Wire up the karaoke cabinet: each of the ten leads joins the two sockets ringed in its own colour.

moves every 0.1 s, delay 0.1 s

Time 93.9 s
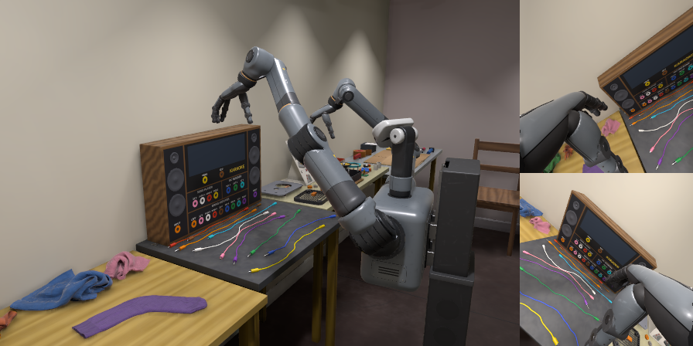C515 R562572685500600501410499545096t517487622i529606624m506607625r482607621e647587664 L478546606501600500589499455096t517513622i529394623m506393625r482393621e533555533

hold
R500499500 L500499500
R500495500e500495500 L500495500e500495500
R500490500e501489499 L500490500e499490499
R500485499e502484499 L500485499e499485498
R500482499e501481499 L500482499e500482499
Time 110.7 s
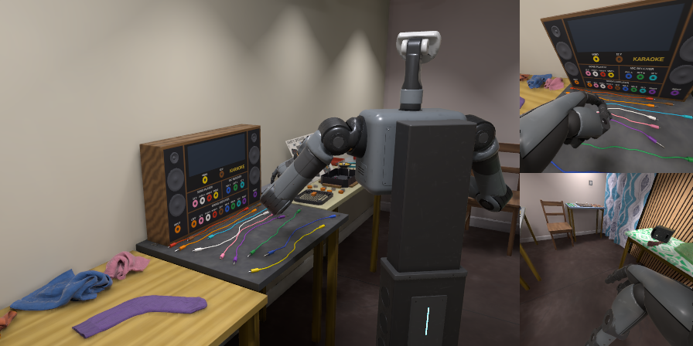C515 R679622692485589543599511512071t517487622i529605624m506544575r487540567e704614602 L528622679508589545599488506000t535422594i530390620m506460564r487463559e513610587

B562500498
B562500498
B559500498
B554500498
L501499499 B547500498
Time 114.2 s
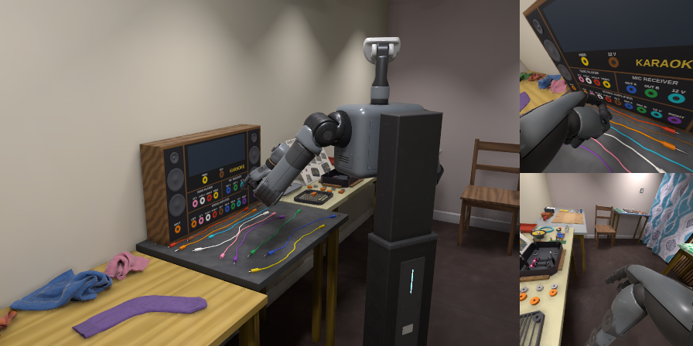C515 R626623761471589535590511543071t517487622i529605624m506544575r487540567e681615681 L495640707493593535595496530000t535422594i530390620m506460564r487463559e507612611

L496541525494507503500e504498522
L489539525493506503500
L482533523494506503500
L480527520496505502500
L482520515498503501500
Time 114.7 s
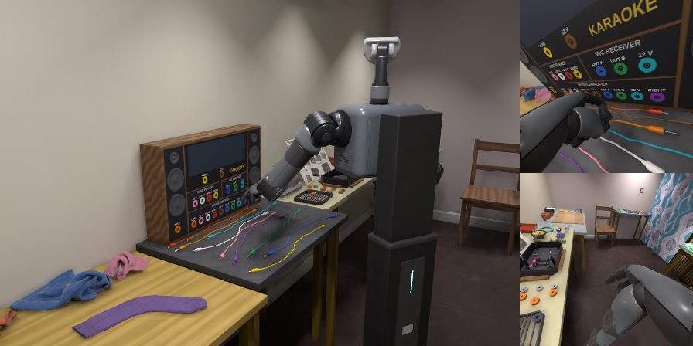C515 R626623761472589536590511543071t517487622i529605624m506544575r487540567e681614680 L492662720492597523598504518000t535422594i530390620m506460564r487463559e510611623

L487513510
L492507506
L496504503
L498502502
L499501501
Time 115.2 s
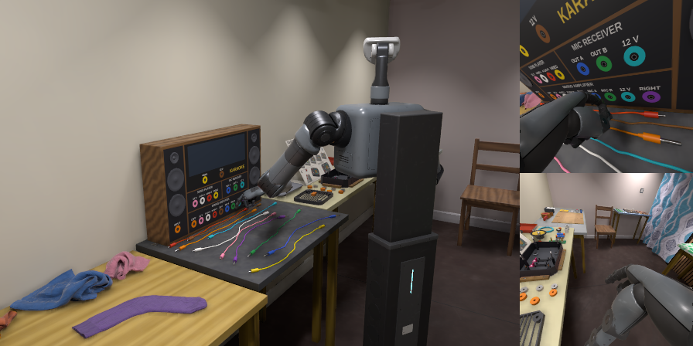C515 R626623761471589535590511543071t517487622i529605624m506544575r487540567e681614680 L486669725492597522599505515000t535422594i530390620m506460564r487463559e511609629

hold
hold
L498503502
L495507504
L495509505
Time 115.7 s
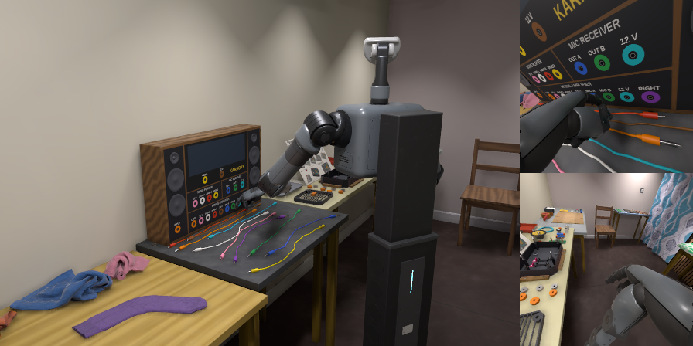C515 R626623761471589536590511543071t517487622i529605624m506544575r487540567e681614680 L485670726492597522599505515000t535422594i530390620m506460564r487463559e511609630

L495510504
L495510504
L496510503
L498510501
L499509501
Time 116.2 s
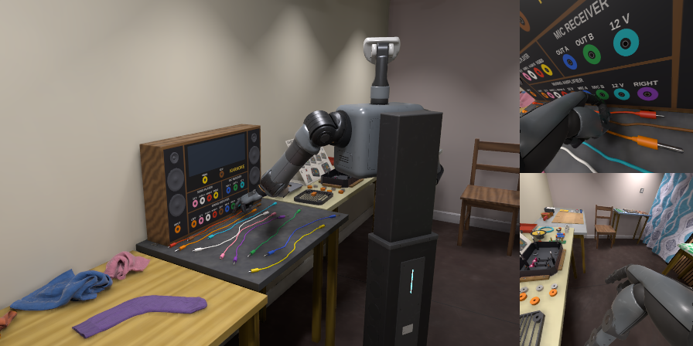C515 R626623761471589536590512543071t517487622i529605624m506544575r487540567e681614680 L482676728492597522599505515000t535422594i529390621m506460564r487463559e513609633

L499506501
L499503501
hold
hold
L505500500
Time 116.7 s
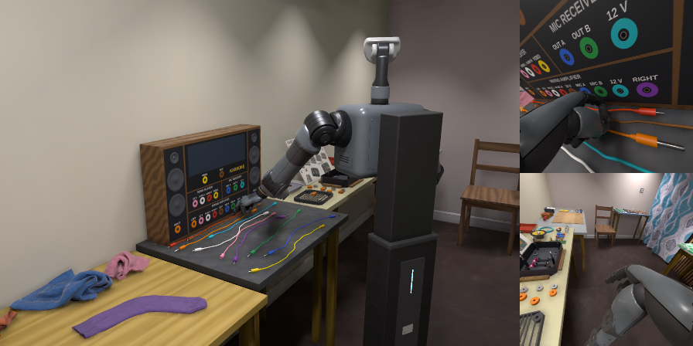C515 R626623761471589536589512543071t517487622i529605624m506544575r487540567e681614680 L482678728491597522599505515000t535422594i529391621m506460564r487463559e514609634

R500500500 L511500500e499500499
L514500498
R500500500 L514499496
L515500494
L515500494
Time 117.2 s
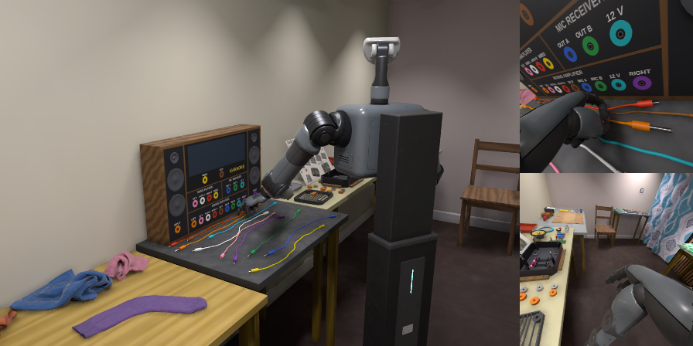C515 R626623761472589535590511543071t517487622i529605624m506544575r487540567e681614680 L487678727492597522599505515000t535422594i530389620m506460564r487463559e515610633

L514500494
L514500493
L513500494
L512500495
L508500496
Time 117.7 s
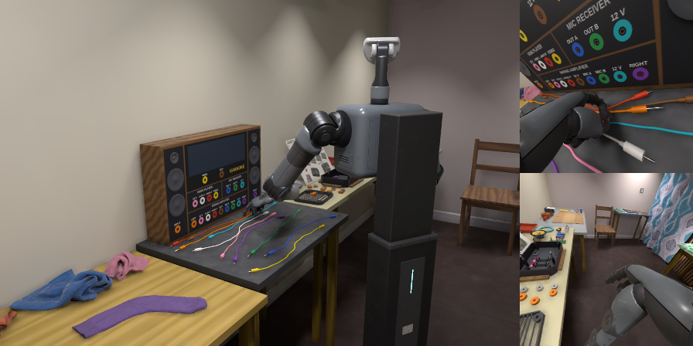C515 R626623761471589535590511543071t517487622i529605624m506544575r487540567e681614681 L496678724492597522599505515000t535422594i530389620m506460564r487463559e516612630

L505500498
L503500499
L502500499
hold
Li500501500
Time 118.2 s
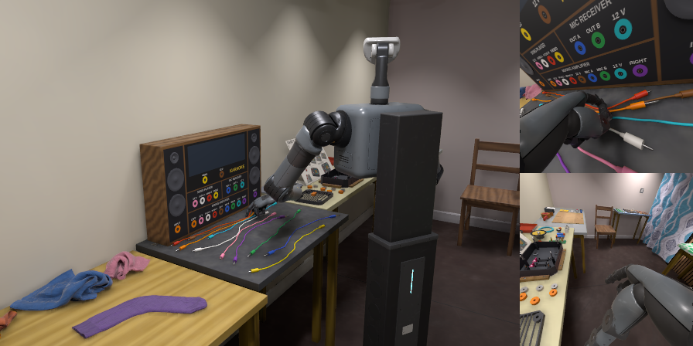C515 R626623761471589535590512543071t517487622i529605624m506544575r487540567e681614681 L498678723492597522599505515000t535422594i530389620m506460564r487463559e517613628

hold
hold
hold
hold
hold
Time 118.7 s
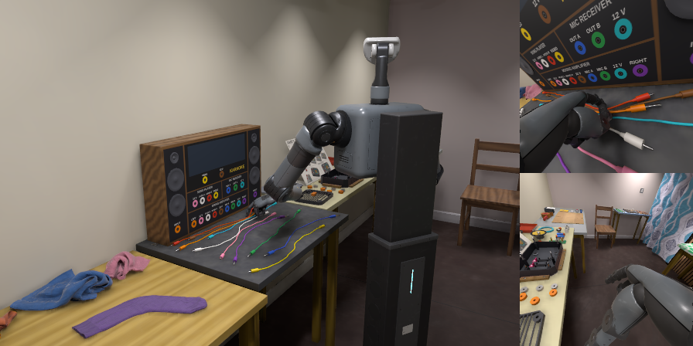C515 R626623761471589535590512543071t517487622i529605624m506544575r487540567e681614681 L498678723492597522599505515000t535422594i530390620m506460564r487463559e517613628

hold
hold
hold
hold
L502495499
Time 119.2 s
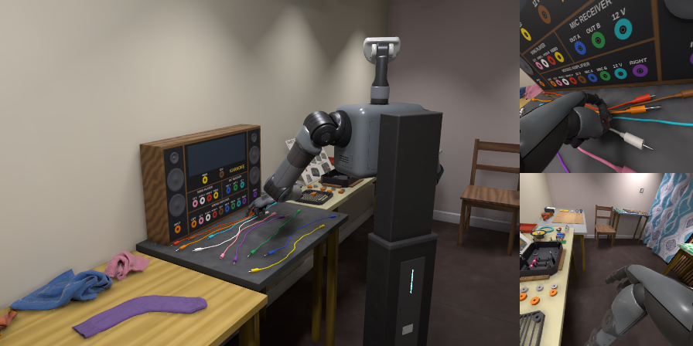C515 R626623761471589535590512543071t517487622i529605624m506544575r487540567e681614681 L498678723492597522599505515000t535422594i530390620m506460564r487463559e517613628

L504489501
L504483508
L503480517
L505485527
L507494533e511489533
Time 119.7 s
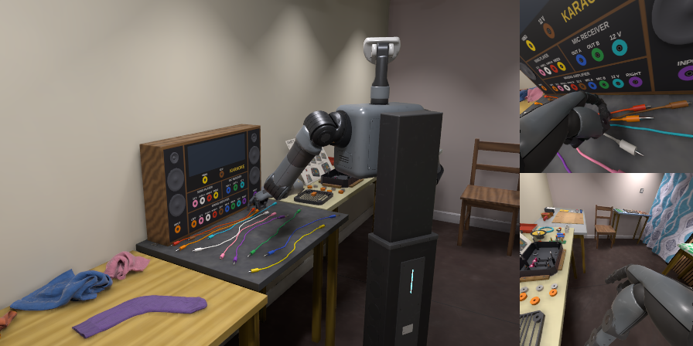C515 R626623761471589536590511543071t517487622i529605624m506544575r487540567e681614681 L500670728492597522599505515000t535422594i530390620m506460564r487463559e517612631

R501500500 L509498536
L509498536
R500500500 L508498535
L507499534
L506502528
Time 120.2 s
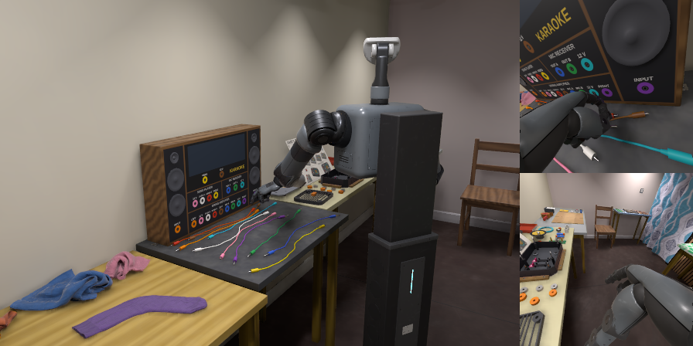C515 R626623761472589536590511543071t517487622i529605624m506544575r487540567e681615680 L504669748492597521599505515000t535422594i530390620m506460564r487463559e527605651

L505507522
L504509516e536477527
L504507508e526483517
L500504502e514491508
L498502502501500500500e507494504
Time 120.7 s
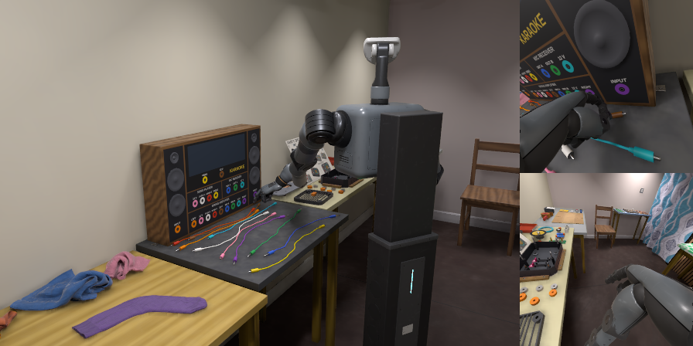C515 R627623761471589535590512543071t517487622i529605624m506544575r487540567e681615681 L507673757492597521599505515000t535422594i530390620m506460564r487463559e544593666

L502500505501501500500e500494504
L503503503e494494504
L497507496499499500500e492494503
L495507494e496495503
L497504497e501494504
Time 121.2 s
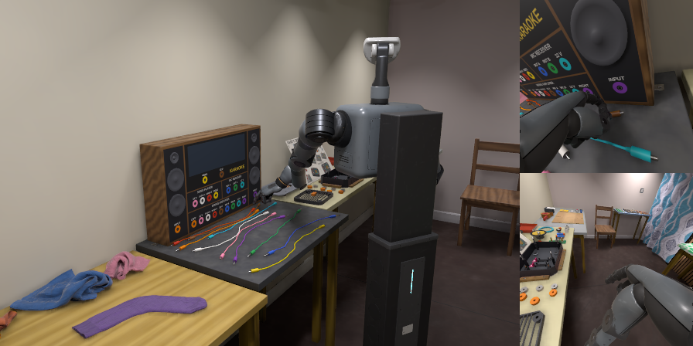C515 R626623761471589535589512543071t517487622i529605624m506544575r487540567e681614680 L507675757492597522599505515000t535422594i530390620m506460564r487463559e544590668

L498501499
hold
hold
L501500499
hold
L498504496498500501500e493496501
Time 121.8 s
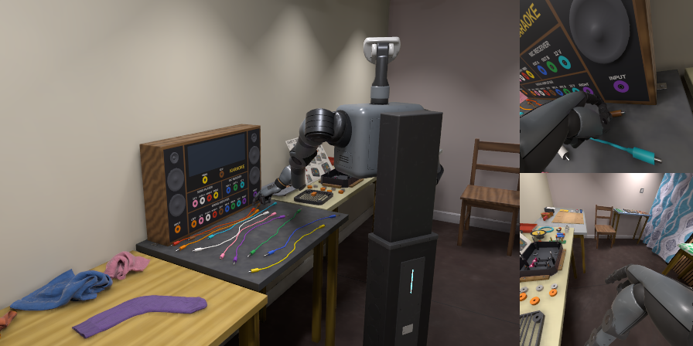C515 R626623761471589535589512543071t517487622i529605624m506544575r487540567e681614680 L506676757492597522599505515000t535422594i530390620m506460564r487463559e544589669

L497505494498504501500e467486501
L498501496500508500500e454484498
L498497498502510500500e458489493
L498501494501512501500
L498503492501514501500
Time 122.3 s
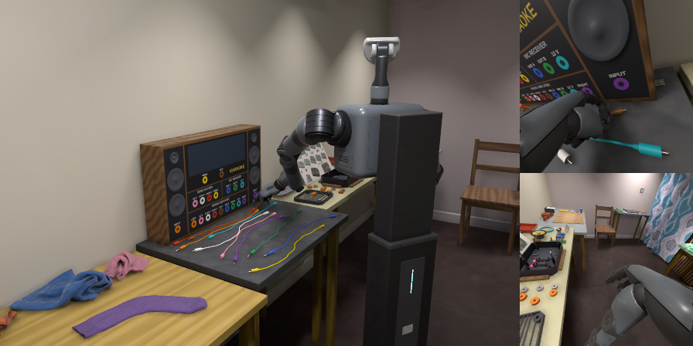C515 R626623761471589535589512543071t517487622i529605624m506544575r487540567e681615680 L505676755492597522600507505000t535422594i530390620m506460564r487463559e528584668

L497504491500514501500
R501500500 L500505491500511501500e483490495
L505504492500506500500e491494498
L509502492
L512501492
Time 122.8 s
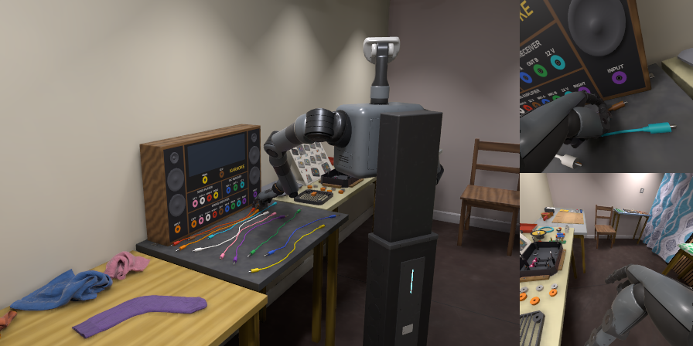C515 R626623761471589535589512543071t517487622i529605624m506544575r487540567e681614680 L505678751495597524598509484000t535422594i530390620m506460564r487463559e517579665

L513500491
R499500500 L513500490
L509497492
L503491496500499500500
L499487497
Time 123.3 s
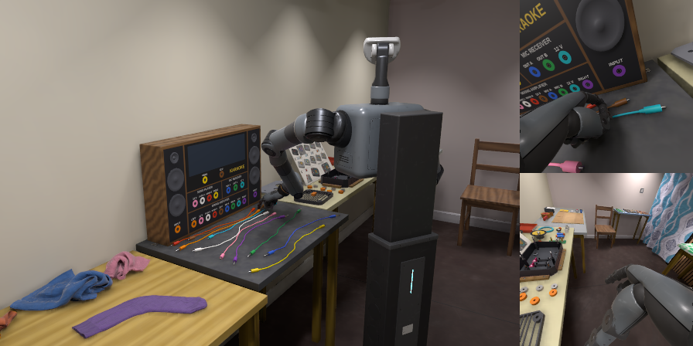C515 R626623761471589535590512543071t517487622i529605624m506544575r487540567e680614680 L512678746496597524598509484000t535422594i530390620m506460564r487463559e514577664

L497487494
L495487491
L495488490
L495490490
L496491492
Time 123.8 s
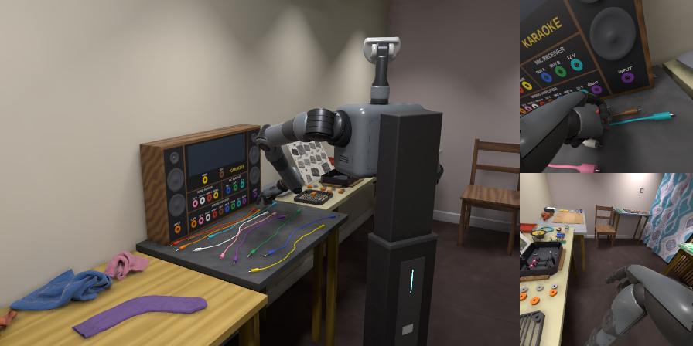C515 R626623761471589535589512543071t517487622i529605624m506544575r487540567e680614680 L510671743495597524598509484000t535422594i530390620m506460564r487463559e508571662

L498493495
L499497497
hold
L499500500
R501499500 L500500500
R500499500 L500500500
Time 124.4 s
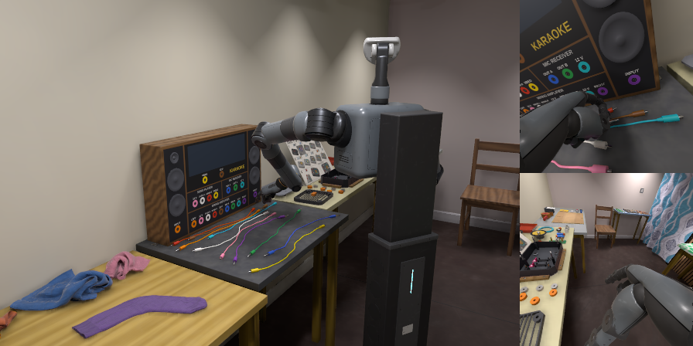C515 R626623761471589535590512543071t517487622i529605624m506544575r487540567e680614680 L509668740495597524598509484000t535422594i530390620m506460564r487463559e505569660

hold
Le498503497
L501500500e494516488
R500500499 Le493527482
R500500499 L499500499500500500500e494530479
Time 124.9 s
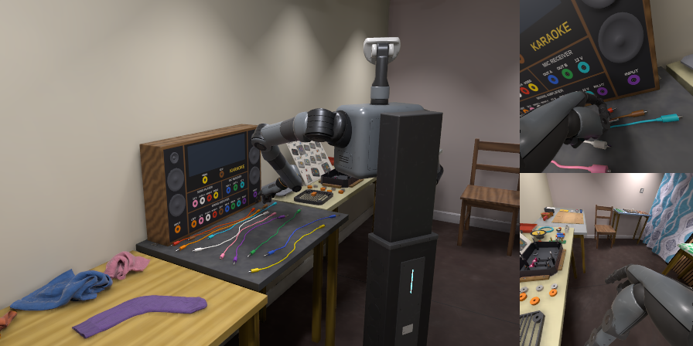C515 R626623761471589535590512543071t517487622i529605624m506544575r487540567e680615681 L509668740495597524598509484000t535422594i530390620m506460564r487463559e503572658

Le498531480
Le501531480
Le505532482
Le509532482
L501500500e512531483
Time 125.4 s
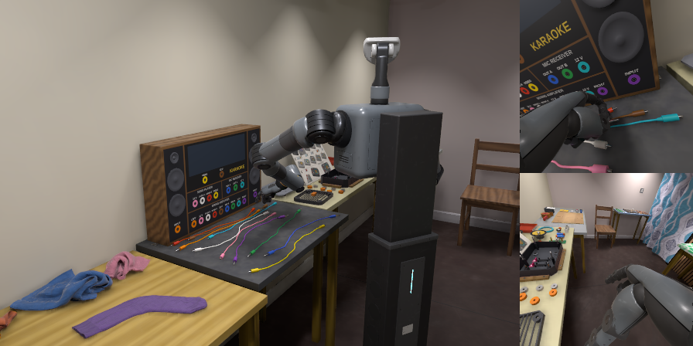C515 R626623761471589535590512543071t517487622i529605624m506544575r487540567e681615680 L509668740496597524598508484000t535422594i530390620m506460564r487463559e503589647

L501500500e515530484
Le518528486
Le520526487
L501500501e523525488
Le526524489
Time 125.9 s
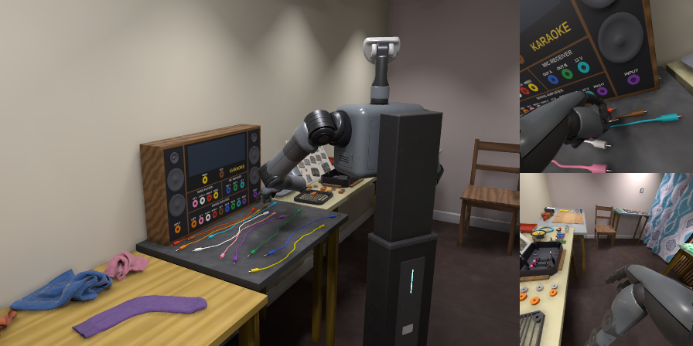C515 R626623761471589535589512543071t517487622i529605624m506544575r487540567e681614680 L509668740496597524598508484000t535422594i530390620m506460564r487463559e512605639

Le528521491
Le524516493
hold
hold
hold
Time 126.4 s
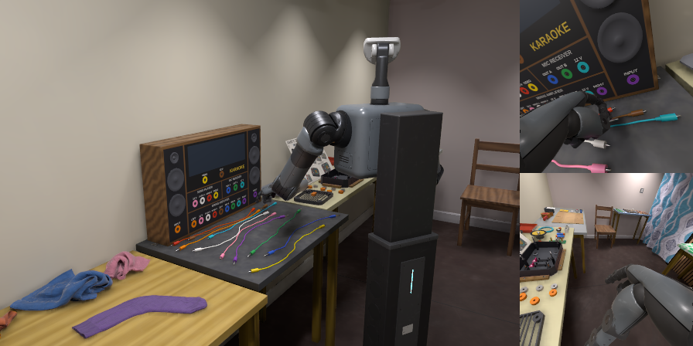C515 R626623761471589535590512543071t517487622i529605624m506544575r487540567e681615680 L509668740496597524598508485000t535422594i530390620m506460564r487463559e524614635

L496497495
L491495489500499500500
L485492482500497500500
L480491474500495500500
L473492467500493499500
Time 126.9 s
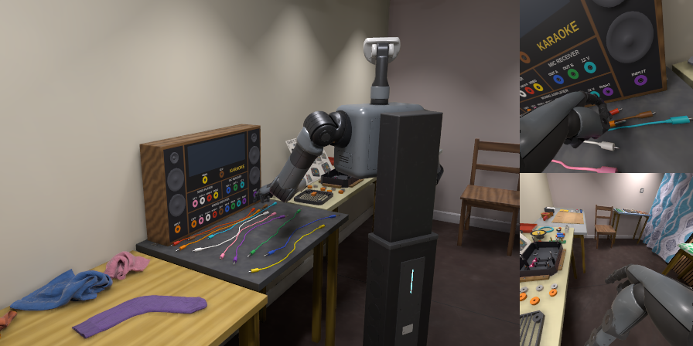C515 R626623761471589535589512543071t517487622i529605624m506544575r487540567e681615680 L506666737495597524599508486000t535422594i530390620m506460564r487463559e521615631

L470494462499493497500
L469495459499492495500
L469497459498491494500e488500468
L469499459498491494500e489498469
L469500459498492494500e492497469
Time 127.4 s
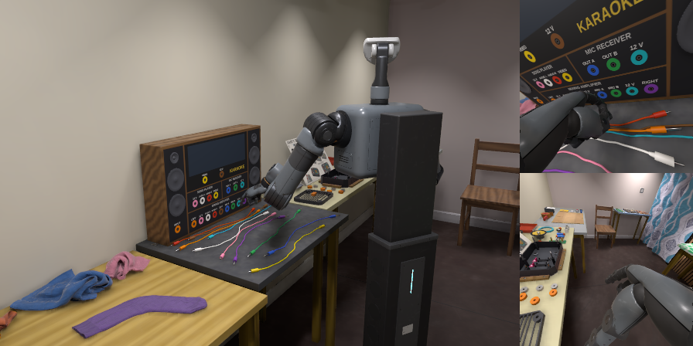C515 R626623761471589535589512543071t517487622i529605624m506544575r487540567e680615680 L489663714498598522600501501000t535422594i530390620m506460564r487463559e515617613

L470500459499492495500e493497469
L470500459499492497500
L469500458500493499500
L470500459500494501500
L469501459500494504500
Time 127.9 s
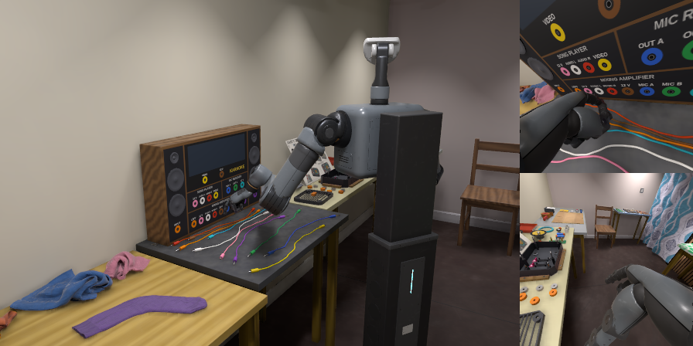C515 R626623761471589535589512543071t517487622i529605624m506544575r487540567e681615680 L473663691502598521598494516000t535422594i530390620m506460564r487463559e512615595

L468502459500494506500e497490469
L467504461500494506500e496489473
L465506464500494505500e498491479
L464511470500495504500e499494487
L467514479500495503500e498496495
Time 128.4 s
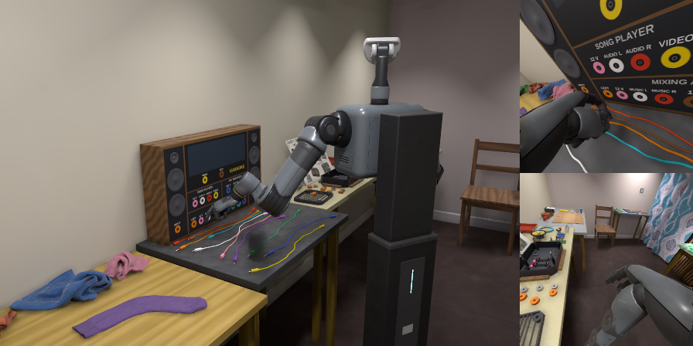C515 R626623761471589535589512543071t517487622i529605624m506544575r487540567e681615680 L456664670492597521596502526000t535422594i530390620m506460564r487463559e511610580

L474513487
L481510494
R501500500 L489507498
L494504499
R500500500 L497502499
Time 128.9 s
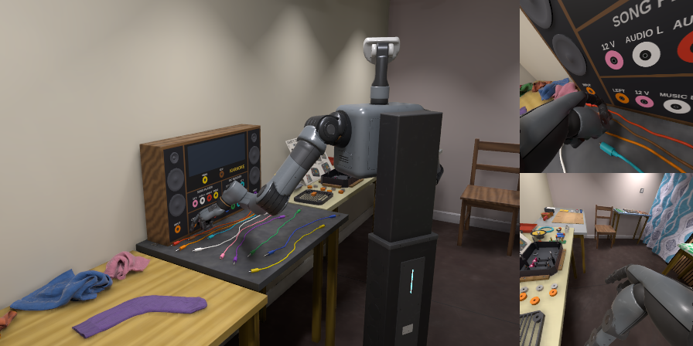C515 R626623761472589535590511543071t517487622i529605624m506544575r487540567e681614680 L441670661488597520595505531000t535422594i530390620m506460564r487463559e510609579

L499501499
hold
hold
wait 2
L498505500
L496510500
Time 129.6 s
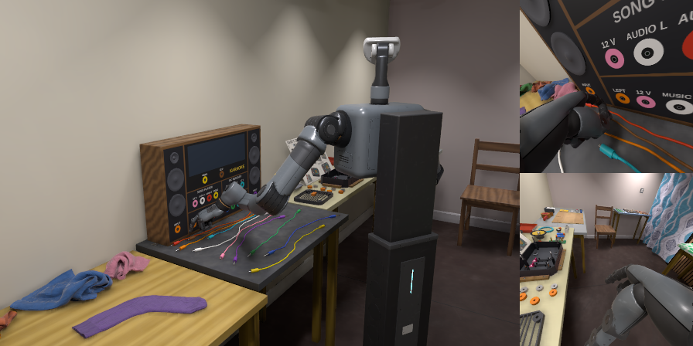C515 R626623761471589535590511543071t517487622i529605624m506544575r487540567e681615680 L440671661488597520595505531000t535422594i530390620m506460564r487463559e510609579

L498512499
L502512498
L507509495
L512504492
L514502490
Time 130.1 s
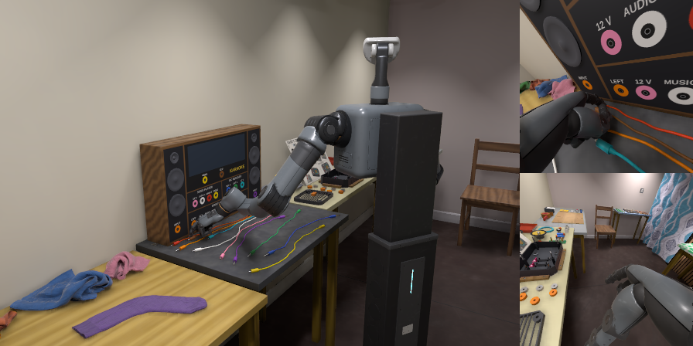C515 R626623761472589535590511543071t517487622i529605624m506544575r487540567e681615680 L441677660488597520595505532000t535422594i530390620m506460564r487463559e511610580

L514501490e504498488
L514501491e504498488
L514500491499500500500e505499489
L513498492e505499490
L510495494e504498492
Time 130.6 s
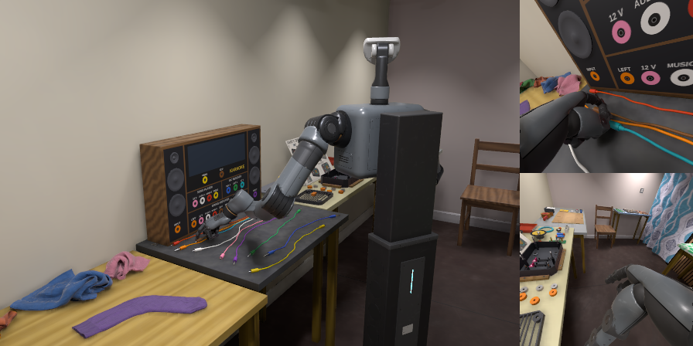C515 R626623761472589535590511543071t517487622i529605624m506544575r487540567e680615680 L449677655488597520595505532000t535422594i530390620m506460564r487463559e514610573

L505490498e501497495
L500487502e498498499
L495488509e495500506
L492491515e493501512
L491495519e492503517
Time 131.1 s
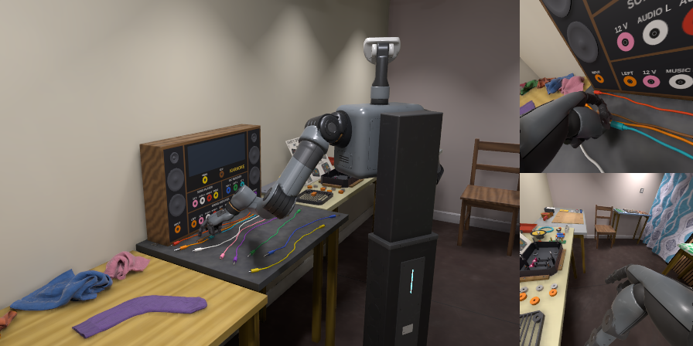C515 R626623761471589536590511543071t517487622i529605624m506544575r487540567e680615680 L451673654488597520595506532000t535422594i530390620m506460564r487463559e514609572

L490498520e492504520
L490500520e493503521
L490501520e494503521
L491504517e495503520
L491507514e496503517
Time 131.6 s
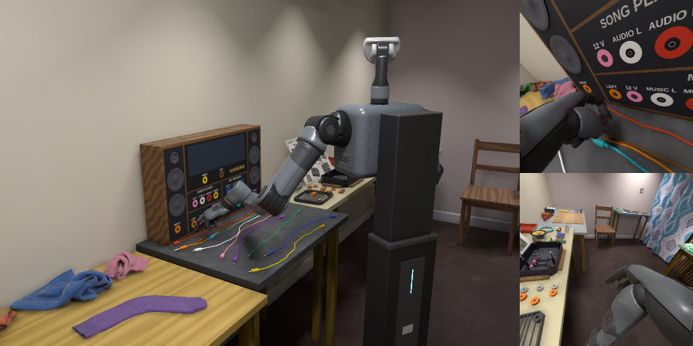C515 R626623761471589536590511543071t517487622i529605624m506544575r487540567e681615680 L445671666488597519595505531000t535422594i530390620m506460564r487463559e510611583

L494508509e498502512
L498509504
L499508501
L499508500
L499507500
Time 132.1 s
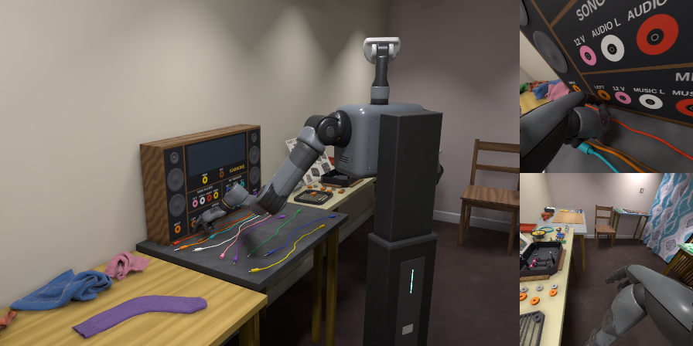C515 R626623761471589536590512543071t517487622i529605624m506544575r487540567e680615680 L442676670488597519595505532000t535422594i529391621m506460564r487463559e509612589

L500504499i500499500
L501502495i500499500
L501501490i500499500
L499500486i500499500
L496500483
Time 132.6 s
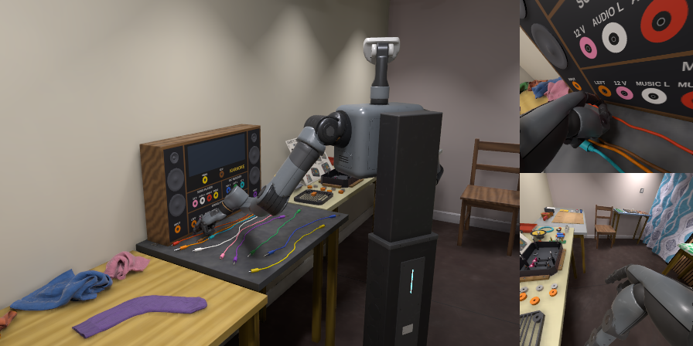C515 R626623761472589535590512543071t517487622i529605624m506544575r487540567e681615680 L443678668488597520595505531000t535422594i529390621m506460564r487463559e510612587

L495500483
L495500484
L496500484
L498500483e500494486
L502500484e501494486
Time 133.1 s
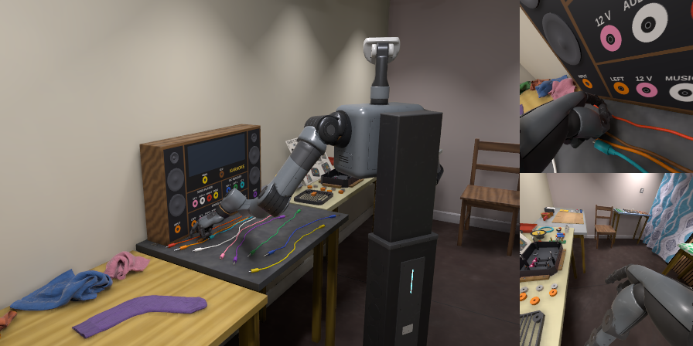C515 R626623761471589535590512543071t517487622i529605624m506544575r487540567e680615680 L440678659488597520595505531000t535422594i530390621m506460564r487463559e511610580

L504500485e503496487
L503501489500499500500e503498490
L502500493i500501500
L501500497
L501500498
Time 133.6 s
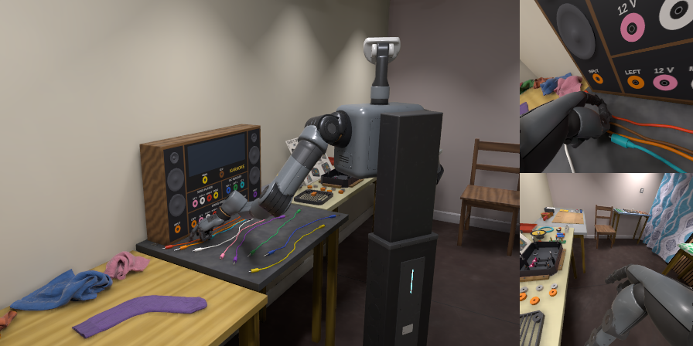C515 R626623761471589535590512543071t517487622i529605624m506544575r487540567e680615680 L442678652488597520595506532000t535422594i530390621m506460564r487463559e512608574

hold
hold
hold
L504500502
L508500505
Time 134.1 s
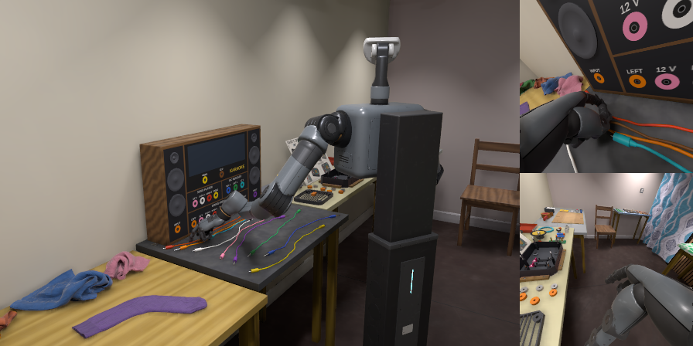C515 R626623761471589535590511543071t517487622i529605624m506544575r487540567e680615680 L442678652488597519595506532000t535422594i529390621m506460564r487463559e512608573

L509501507
L509500508
L509500509
L508500509
L507500508
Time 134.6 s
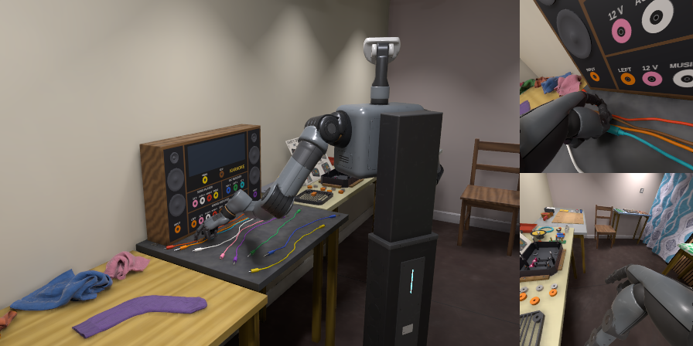C515 R626623761471589535590511543071t517487622i529605624m506544575r487540567e680615680 L446678655488597519594506532000t535422594i529390621m506460564r487463559e514610575

L506500506
L504500503
L502500501
hold
hold
L497494500
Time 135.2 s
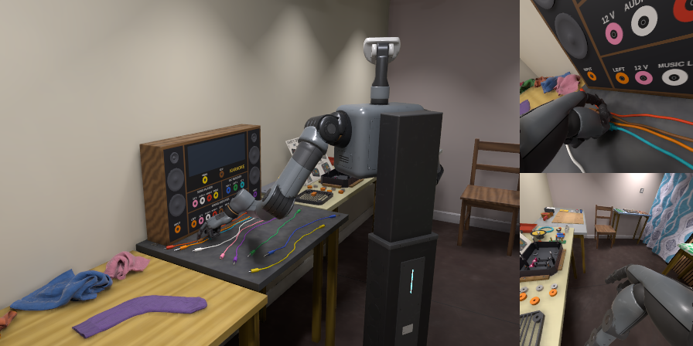C515 R626623761471589535590511543071t517487622i529605624m506544575r487540567e681615680 L449678658488597519595506532000t535422594i529390621m506460564r487463559e514611577

L492489499
L486490493e492492495
L481494487
L477496484
L477498482
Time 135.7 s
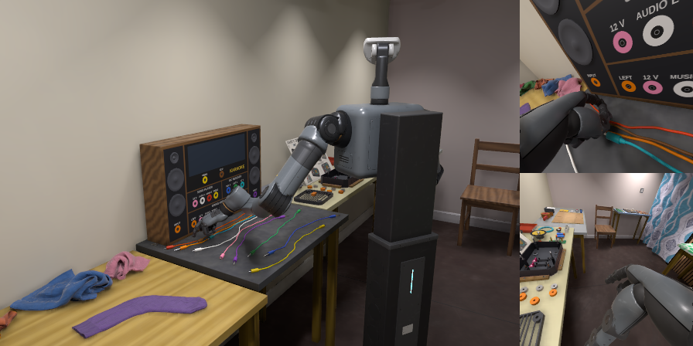C515 R626623761471589535590512543071t517487622i529605624m506544575r487540567e681615680 L443674655488597519595506532000t535422594i529390621m506460564r487463559e512608575

L478499482
L480501484
L485505489
L492508493
L498508496e499499500
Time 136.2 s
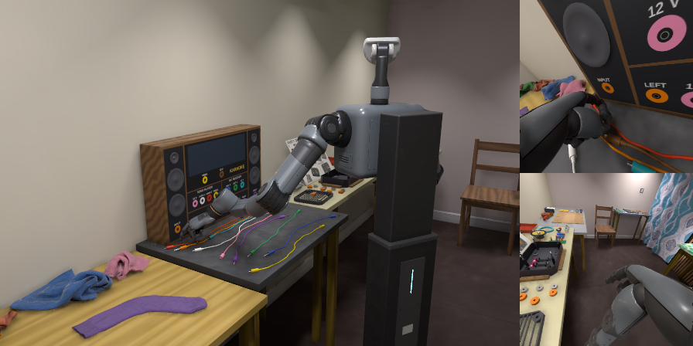C515 R626623761471589536589512543071t517487622i529605624m506544575r487540567e681615680 L432675646488597520595505532000t535422594i529390621m506460564r487463559e510606572

L503508496
L506504495
L508501493
L508497494
L506495495
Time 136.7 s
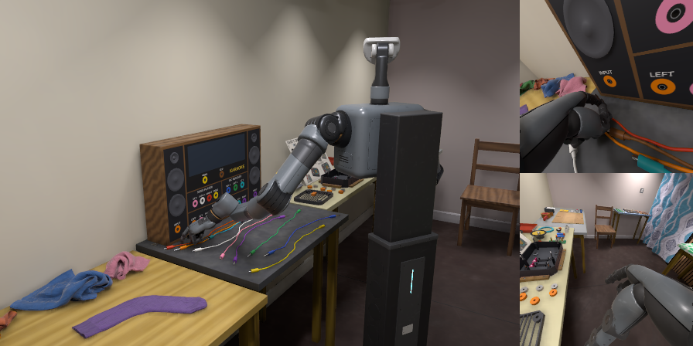C515 R626623761471589535590511543071t517487622i529605624m506544575r487540567e681615680 L434678644488597520595505532000t535422594i529390621m506460564r487463559e511605570

L502492499
L500489501
L502484503
L506480504
L515477509e498495495
